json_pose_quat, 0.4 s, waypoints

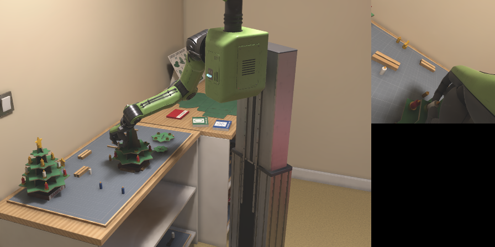R 331 -479 123, -9 -8 -99, 38 -92 4, 2, tips 17 34 106, 19 57 108, 7 45 64, -11 43 57. Base. Camera 903 1184 949, -45 -81 -38, -87 49 -1
{"arm": {"position": [0.331, -0.479, 0.123], "rotation": [0.031, 0.979, 0.194, -0.055], "gripper": 0.002, "thumb": [0.017, 0.034, 0.106], "index": [0.019, 0.057, 0.108], "middle": [0.007, 0.045, 0.064], "ring": [-0.011, 0.043, 0.057]}, "base": [0.000, 0.000, 0.000]}

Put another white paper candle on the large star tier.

{"arm": {"rotation": [0.032, 0.979, 0.192, -0.055], "gripper": 0.006, "thumb": [0.017, 0.030, 0.107], "index": [0.018, 0.060, 0.107], "middle": [0.007, 0.044, 0.064]}}
